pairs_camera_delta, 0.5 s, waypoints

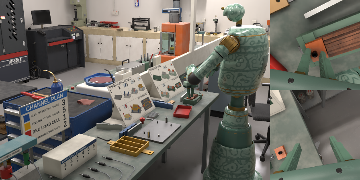R 657 -128 2865, -32 78 54, 67 -22 71, 66. L 437 46 2567, 1 96 29, 90 -14 42, 21. Base. Camera 1669, -1 -96 -29

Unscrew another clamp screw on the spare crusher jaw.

R: position x=+0 y=-1 z=-1 | L: position x=+0 y=-1 z=+0 rotation rx=+0.4 ry=+54.8 rz=+16.3 | base forward=+0 left=+0 turn_left=+0.0
